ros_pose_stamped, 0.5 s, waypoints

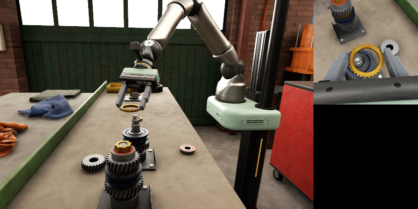R 540 454 169, 29 71 -64, 93 -37 1, 61. Base. Camera 519 1034 328, -9 -96 -27, -100 9 2
pose: {position: {x: 0.5401, y: 0.4535, z: 0.1694}, orientation: {x: -0.749, y: -0.510, z: -0.351, w: 0.235}}
gripper: {position: 0.0610}
base: {forward: 0.0000, left: 0.0000, turn_left: 0.000}

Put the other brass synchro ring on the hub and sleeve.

pose: {position: {x: 0.5256, y: 0.4774, z: 0.1667}, orientation: {x: -0.743, y: -0.520, z: -0.348, w: 0.240}}
gripper: {position: 0.0512}
base: {forward: 0.0000, left: -0.0001, turn_left: 0.000}
